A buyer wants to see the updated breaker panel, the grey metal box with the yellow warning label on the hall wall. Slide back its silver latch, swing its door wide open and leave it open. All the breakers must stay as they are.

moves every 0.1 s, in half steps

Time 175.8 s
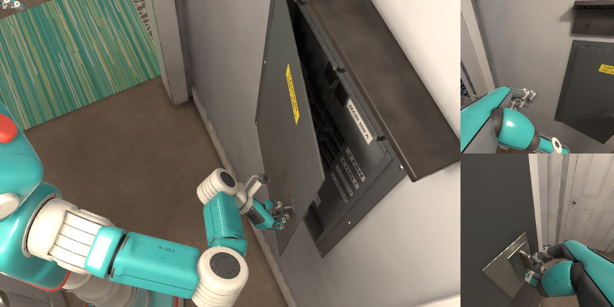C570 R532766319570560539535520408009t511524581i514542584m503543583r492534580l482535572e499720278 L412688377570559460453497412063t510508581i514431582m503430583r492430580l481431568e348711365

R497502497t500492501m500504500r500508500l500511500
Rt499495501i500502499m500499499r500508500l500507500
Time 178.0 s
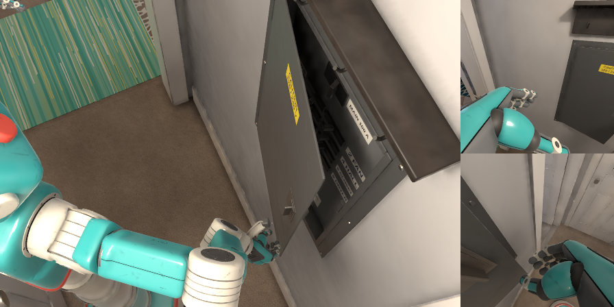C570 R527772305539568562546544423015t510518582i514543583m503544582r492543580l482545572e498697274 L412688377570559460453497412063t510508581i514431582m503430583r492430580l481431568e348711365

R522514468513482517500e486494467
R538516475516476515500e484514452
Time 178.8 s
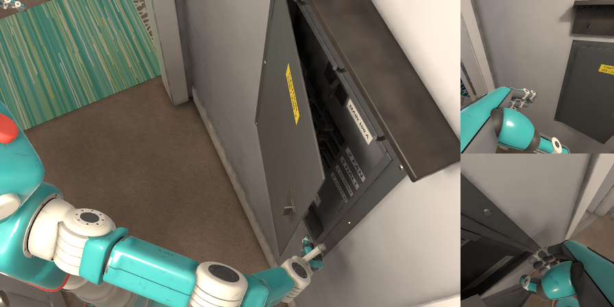C570 R547777306500549587564567463015t510518582i514543583m503544582r492543580l482545572e498711271 L413688377570559460453497412063t510508581i514431582m503430583r492430580l481431568e348711365

R505514530520468501500
R495514532520468501500
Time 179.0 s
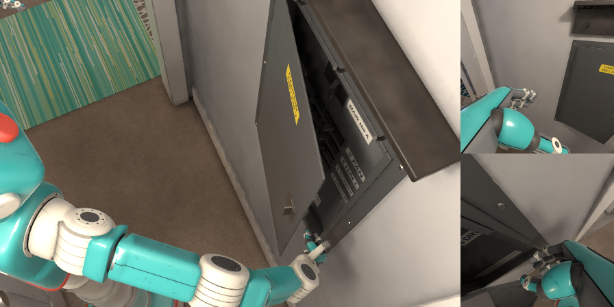C570 R547779310489542590568570476015t510518582i514543583m503544582r492543580l482545572e499716275 L412688377570559460453497412063t510508581i514431582m503430583r492430580l481431568e348711365

R488514532522468501500
R481514529519468499500
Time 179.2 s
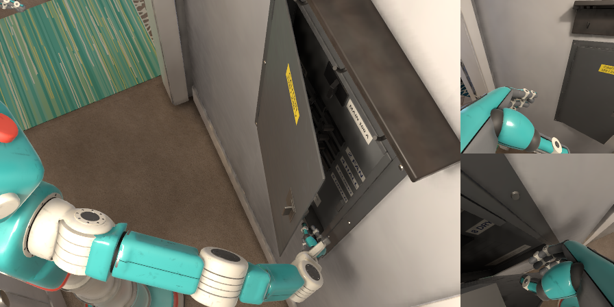C570 R546780314477535591569571490015t510518582i514543583m503544582r492543580l482545572e499722279 L412688377570559461453497412063t510508581i514431582m503430583r492430580l481431568e348711365

R474516521516468498500
R464518507514468497500
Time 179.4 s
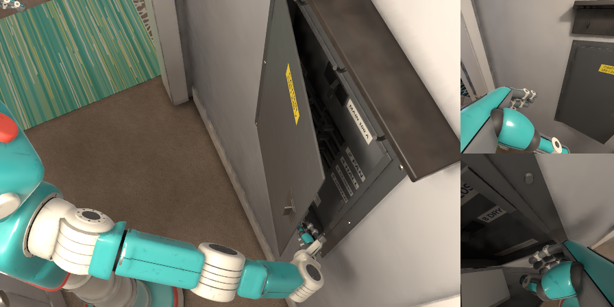C570 R542781316467530589570571502015t510518582i514543583m503544582r492543580l482545572e498727282 L412688377570559460453497412063t510508581i514431582m503430583r492430580l481431568e348711365

R454522496511468496500
R443528496509468497500
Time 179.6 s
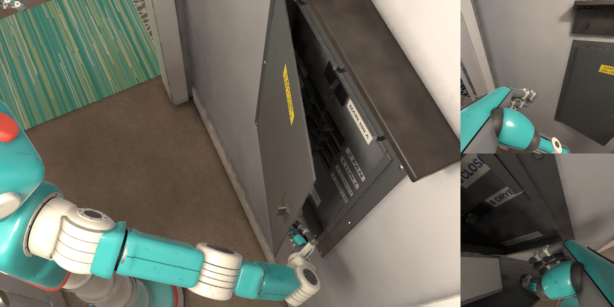C570 R537784315457527586571569513015t510519582i514543583m503544582r492543580l482545572e497731282 L412688377570559460453497412063t510508581i514431582m503430583r492430580l481431568e348711365

R436532500509470497500
R428538514509472497500
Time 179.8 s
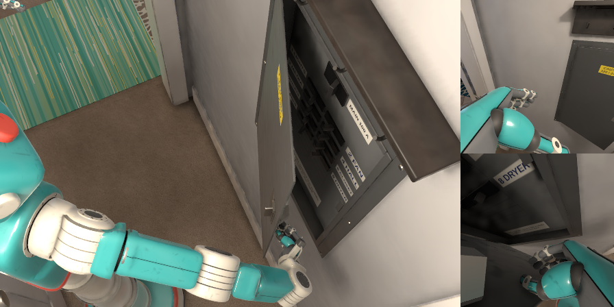C570 R530787316448525581569568524015t510519582i514543583m503544582r492543580l482545572e496732282 L412688377570559461453497412063t510508581i514431582m503430583r492430580l481431568e348711365

R422544527507474497500
R418546537507474495500
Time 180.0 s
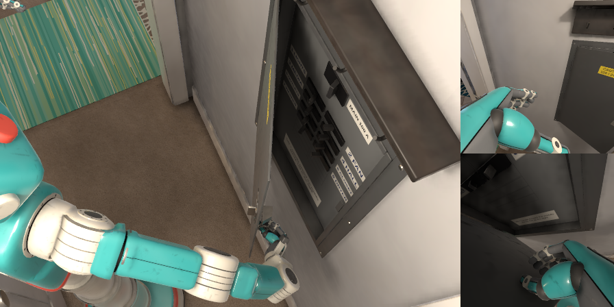C570 R521792319440523577567566532015t510519582i514543583m503544582r492543580l482545572e496733282 L412688377570559460453497412063t510508581i514431582m503430583r492430580l481431568e348711365

R417548546507476491500
R417546552506478487500
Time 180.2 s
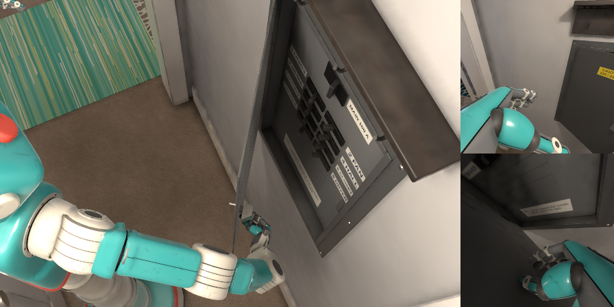C570 R512797325435524572567563540015t510519582i514543583m503544582r492543580l482545572e495735283 L412688377570559460453497412063t510508581i514431582m503430583r492430580l481431568e348711365

R420542555503480486500
R426536560501482485500
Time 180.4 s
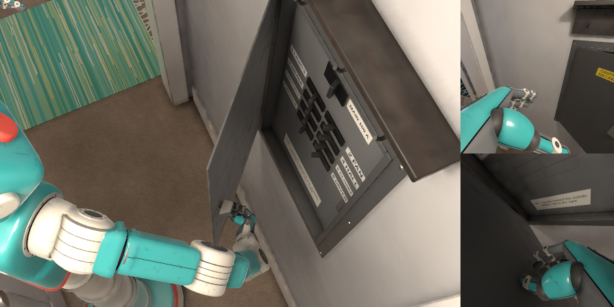C570 R504801331431527567567559545015t510519582i514543583m503544582r492543580l482545572e494737285 L412688377570559460453497412063t510508581i514431582m503430583r492430580l481431568e348711365

R431532562500484483500
R433528561502486482500
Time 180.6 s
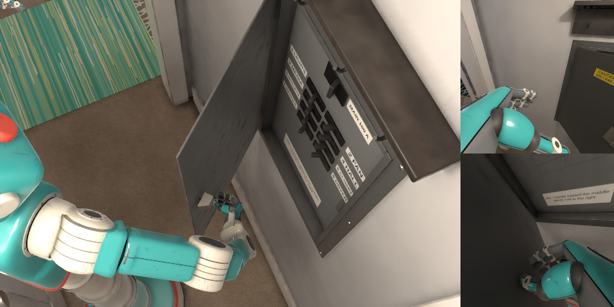C570 R496804338429531563568554549015t510519582i514543583m503544582r492543580l482545572e493739287 L412688377570559460453497412063t510508581i514431582m503430583r492430580l481431568e348711365

R437526560500488483500
R441522560500488483500
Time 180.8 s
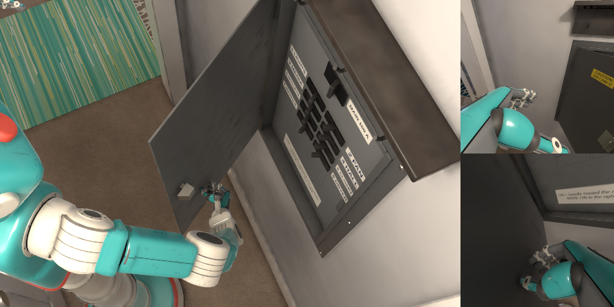C570 R490807345428536560569550553015t510519582i514543583m503544582r492543580l482545572e492741290 L412688377570559460453497412063t510508581i514431582m503430583r492430580l481431568e348711365

R446516561501490485500
R447512558499492485500
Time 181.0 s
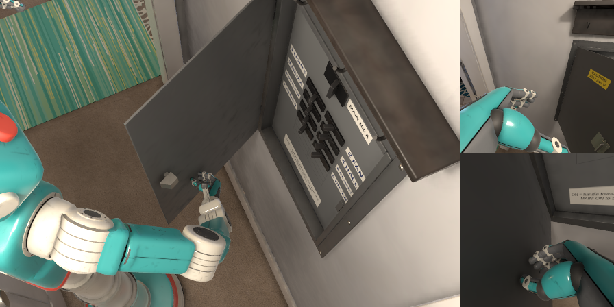C570 R484808351428540557570546555015t510519582i514543583m503544582r492543580l482545572e490743292 L412688377570559460453497412063t510508581i514431582m503430583r492430580l481431568e348711365

R451510557499494485500
R454506555500494487500
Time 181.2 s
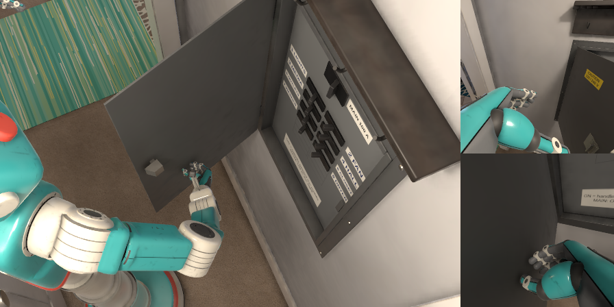C570 R479809358429544555571543557015t510519582i514543583m503544582r492543580l482545572e488746295 L412688377570559460453497412063t510508581i514431582m503430583r492430580l481431568e348711365

R456504555500496487500
R459500556500496487500
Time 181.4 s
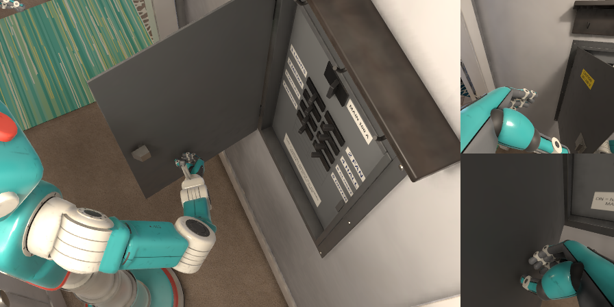C570 R474809364430547554572539558015t510519582i514543583m503544582r492543580l482545572e485748297 L412688377570559460453497412063t510508581i514431582m503430583r492430580l481431568e348711365

R461498557500496489500
R464494558500498489500
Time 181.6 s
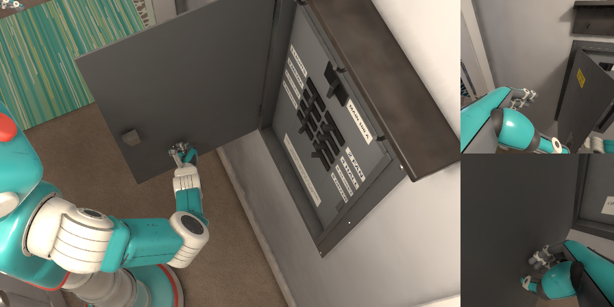C570 R470809370432550553572536559015t510519582i514543583m503544582r492543580l482545572e482751300 L412688377570559460453497412063t510508581i514431582m503430583r492430580l481431568e348711365

R469492559500500489500
R472490555501500491500
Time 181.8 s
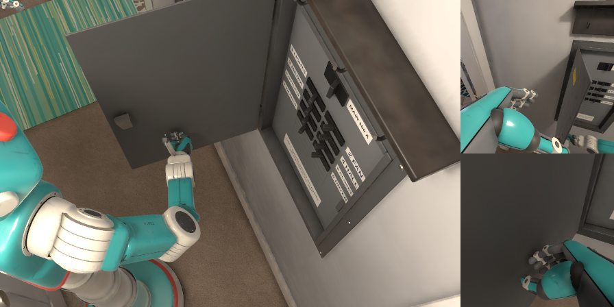C570 R467808377434553553574534559015t510519582i514543583m503544582r492543580l482545572e477754303 L412688378570559460453497412063t510508581i514431582m503430583r492430580l481431568e348711365

R475488552499502492500
R481490546499502492500
